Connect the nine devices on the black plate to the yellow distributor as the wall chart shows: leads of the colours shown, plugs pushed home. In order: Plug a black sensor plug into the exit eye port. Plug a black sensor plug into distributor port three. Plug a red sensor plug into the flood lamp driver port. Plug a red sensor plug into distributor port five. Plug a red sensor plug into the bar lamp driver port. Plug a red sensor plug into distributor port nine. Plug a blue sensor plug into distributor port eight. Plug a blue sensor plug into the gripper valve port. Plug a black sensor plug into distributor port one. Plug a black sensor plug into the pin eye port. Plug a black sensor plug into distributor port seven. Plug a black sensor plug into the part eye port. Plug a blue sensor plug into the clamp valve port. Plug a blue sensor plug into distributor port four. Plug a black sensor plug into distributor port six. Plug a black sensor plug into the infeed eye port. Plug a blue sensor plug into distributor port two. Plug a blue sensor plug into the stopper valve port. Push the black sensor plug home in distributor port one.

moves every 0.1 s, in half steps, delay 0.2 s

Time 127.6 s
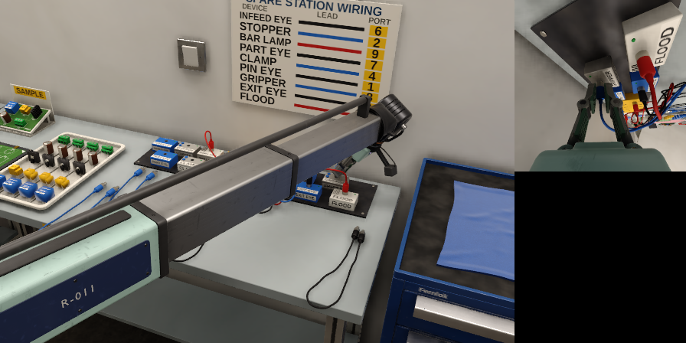C531 R557672544462586534435500424013e562622507

R500514500
R500506500
R500502500
R500498500
hold
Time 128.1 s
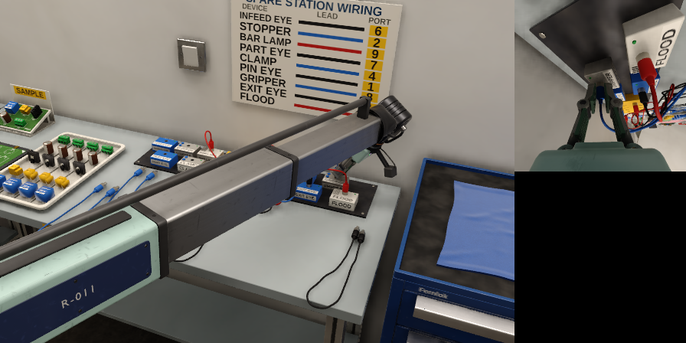C531 R557672544462586533435500424013e562622507

hold
R500504500
R502510499
hold
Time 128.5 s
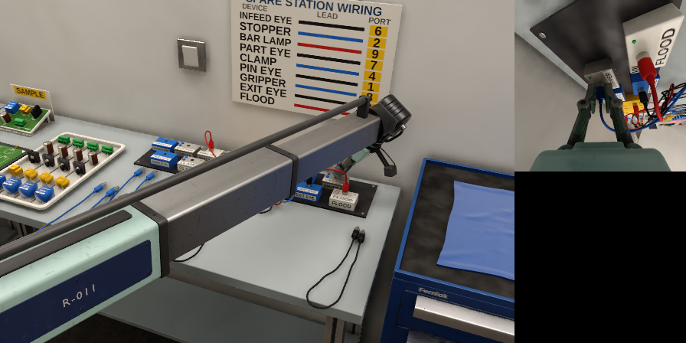C531 R557672544462586533435500424013e562621507

hold
hold
R500510500499500498514
hold
hold
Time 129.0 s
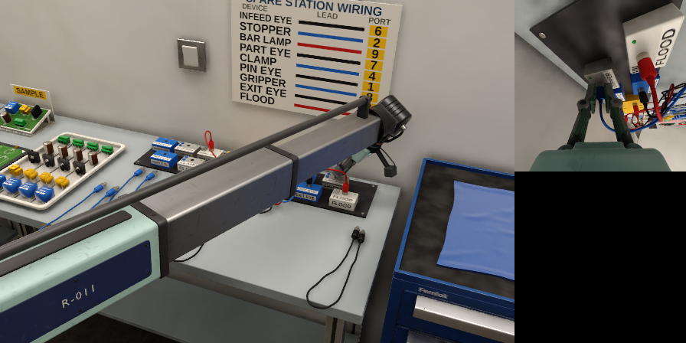C531 R557672544462586533435500424013e562622507

R499500498500500500500
hold
hold
R500500500
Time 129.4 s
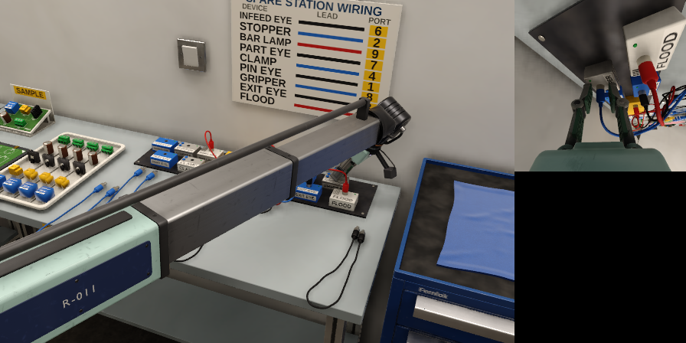C531 R557673544462587533435500424027e562623507

hold
hold
R503482498
R508460493
R515426487
